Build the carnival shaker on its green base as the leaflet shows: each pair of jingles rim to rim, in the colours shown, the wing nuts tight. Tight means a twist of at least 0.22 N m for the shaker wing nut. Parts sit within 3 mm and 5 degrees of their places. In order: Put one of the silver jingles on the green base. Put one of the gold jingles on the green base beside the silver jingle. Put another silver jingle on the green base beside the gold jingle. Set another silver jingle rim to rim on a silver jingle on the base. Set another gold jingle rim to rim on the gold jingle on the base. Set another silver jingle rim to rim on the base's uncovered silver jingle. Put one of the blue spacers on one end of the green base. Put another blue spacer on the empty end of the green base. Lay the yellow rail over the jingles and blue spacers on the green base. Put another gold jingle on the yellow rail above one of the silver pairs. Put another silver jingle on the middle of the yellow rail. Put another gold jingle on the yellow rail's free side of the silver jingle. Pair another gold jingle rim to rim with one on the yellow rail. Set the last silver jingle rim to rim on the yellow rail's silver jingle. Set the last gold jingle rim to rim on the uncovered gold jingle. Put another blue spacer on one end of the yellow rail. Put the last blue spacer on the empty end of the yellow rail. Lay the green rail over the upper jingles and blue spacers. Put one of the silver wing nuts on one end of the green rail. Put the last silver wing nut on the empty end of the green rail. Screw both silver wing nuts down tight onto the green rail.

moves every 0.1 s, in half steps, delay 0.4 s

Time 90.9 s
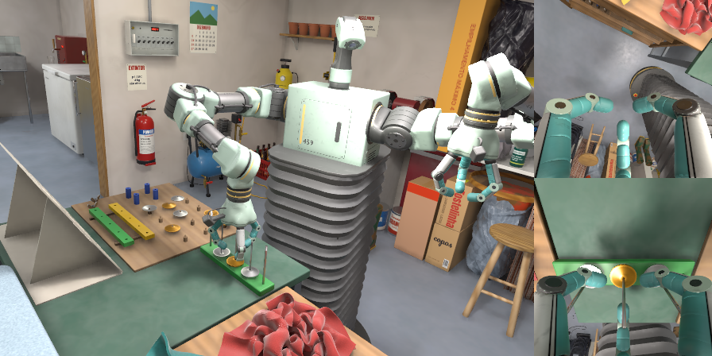C520 R492626463500600500477500597050t500467634i528517634m472517634e449544515 L607568434500600500401500489031t500523632i520488633m480488633e667534460

R438476585t500503498i496497497m504497497
R423498602t500498501i499499500m501499500
R418504610t500500501i497498500m503498500
R418506612i502501502m498501502
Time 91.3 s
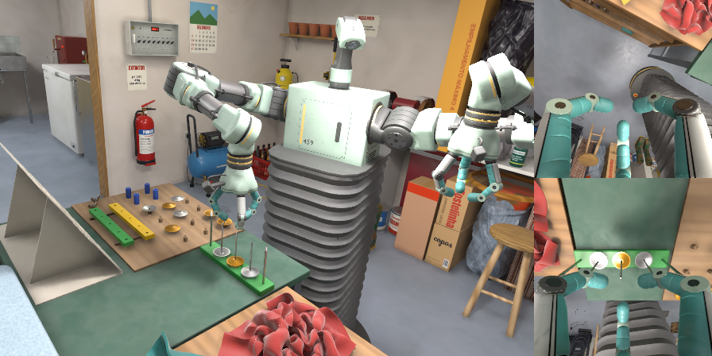C520 R491608464500600500477500597045t500470633i526515633m474515633e447531520 L607568434500600500401500489031t500523632i520488633m480488633e667533460

R420510612i502501501m498501501
R420516610
R422524610i501501500
R424538608
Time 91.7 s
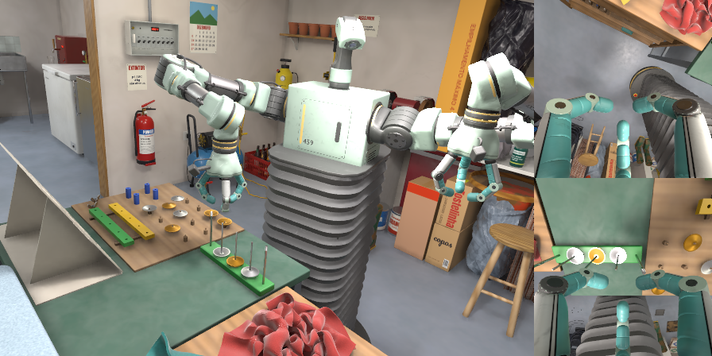C520 R479604480500600499477501597040t500470633i524513632m477513632e436529535 L607568434500600500401500489031t500523632i520488633m480488633e667533460

R428552604
R429564598500502502500e476538608
R431570595
R434570589
